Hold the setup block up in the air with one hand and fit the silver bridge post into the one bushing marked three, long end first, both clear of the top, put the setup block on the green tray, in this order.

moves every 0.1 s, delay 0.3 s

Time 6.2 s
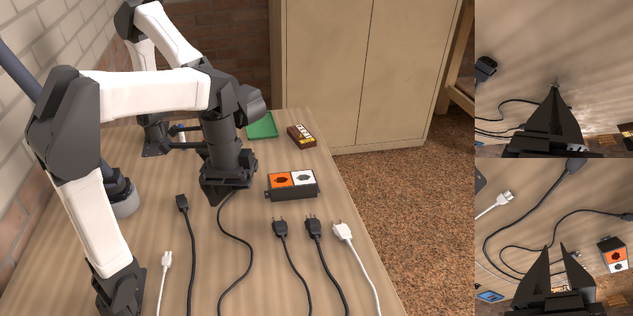C537 R482634390505599489533508594024 L476653440513598487560503580003

L499508500501500500500
hold
hold
L499508501501500500521
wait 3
L500499500
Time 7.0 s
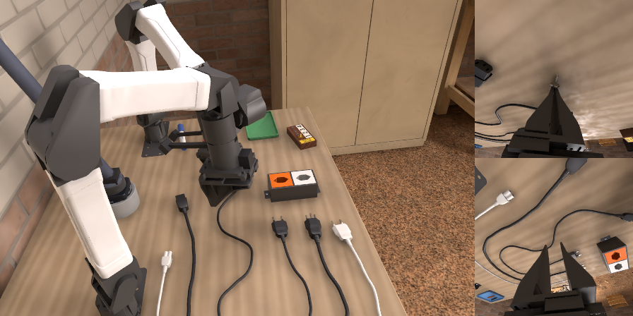C537 R482634390505599489533508594024 L476656440513598487560503580007

L500488500
L505477502500501500540
L514469503499503499540
R498501505499501499500 L526470508497507498540
R498503518500503498500 L540477515497510497519
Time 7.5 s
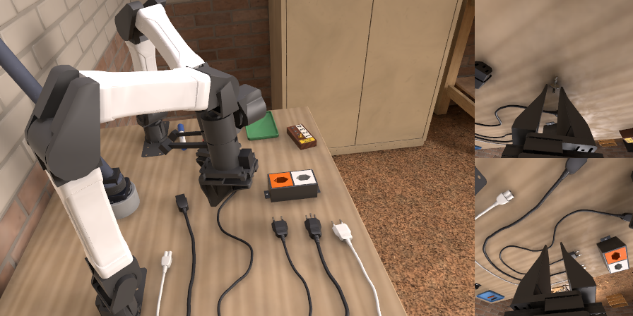C537 R482634390505599489533508594024 L475656440512598488560502580024

R497505533500506498500 L548485521496512497500
R497507547500508496500 L553491523497514497500
R497509556500508495500 L555495524497516498500
R496510559501508495500 L557497524497516498500
R497511559501509495500 L558496524497516498500
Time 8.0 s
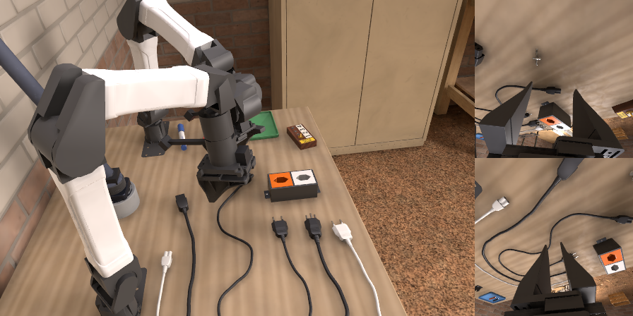C537 R481634395506599489536508593024 L488644446513598484569503572075

R496510558501509495500 L557495524497516498500
R496511557501509495500 L557494524497516498500
R494514553500508496500 L556496525497515499500
R495517543500506497500 L555498525497515499500
R496519527500504498500 L552501524497514499500
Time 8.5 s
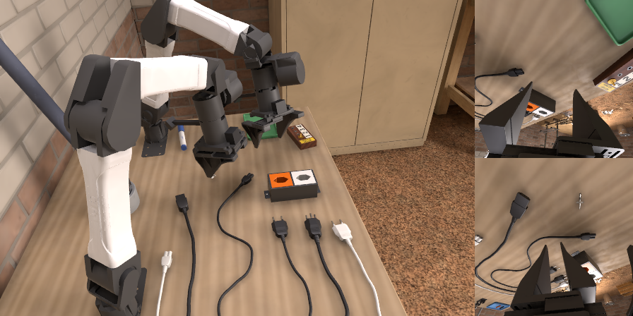C537 R479639422512599489550503587024 L515642457512596476586502551075

R498516512 L541506520497512499500
R499509505 L524514513
L510515507499503500500
L504510503
L502505500500501500500
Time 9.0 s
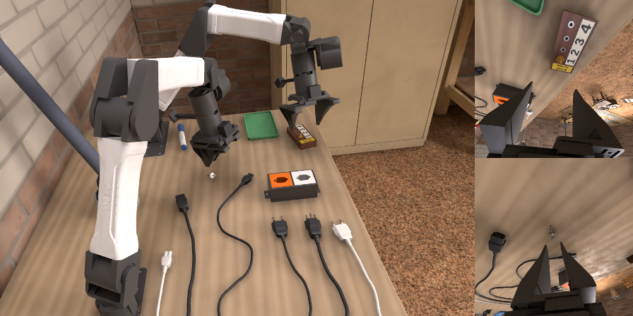C537 R476646439515598489557500582024 L539641468509595469595501530075

R500503500
hold
R501509499499502499500 L500507500
R501519496499506499500 L497516499500499501500
R502525493499508500500 L496524500
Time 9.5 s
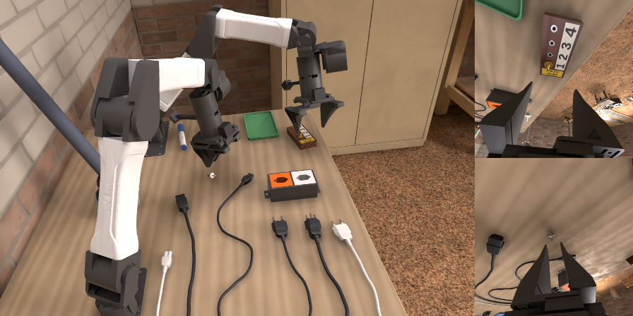C537 R476646439515598490557500582024 L542644470508594468596501527075

R502523492499506500500 L495525500
R505517492 L497520499499499500500
R507514491 L498518499
R506512492 L498513498500500499460
R503510494499500500500 L499505498500500499460
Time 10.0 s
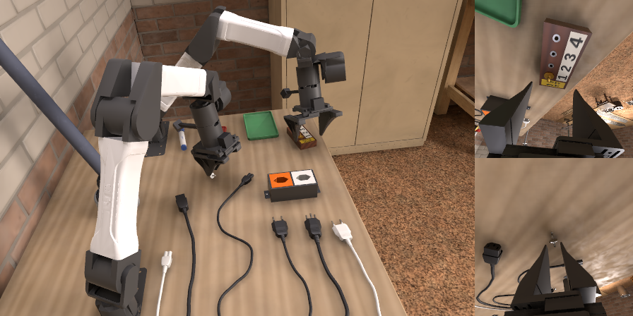C537 R477653437515598488563500577024 L540652470507595468596502528075

R501510494497500500500 L498503499500499501460
L497503499500500501490
L497502499500500501490
L497503499500500501490
hold
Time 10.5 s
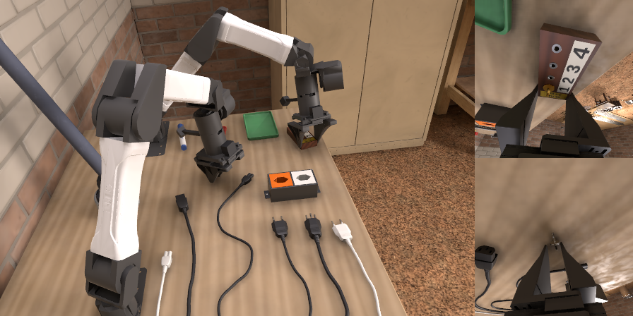C537 R478656436514598488564500577024 L540656470509594468596501529050

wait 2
R502507497498500500500
R502504499498499500500
R503501501499498499500
R504498503
R504499503
hold
R502500500500499500500
R501499500500499500476
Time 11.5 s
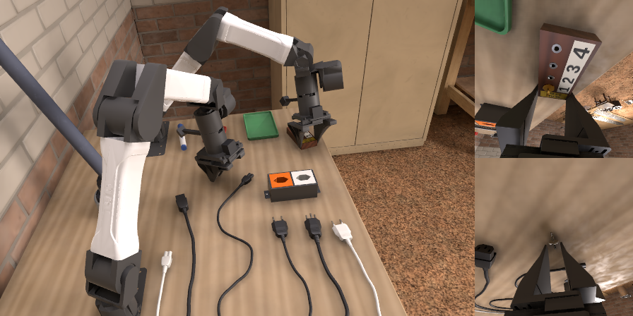C537 R478656436515598487562501578024 L540656470509594468596501529050

hold
R501500500
hold
hold
hold
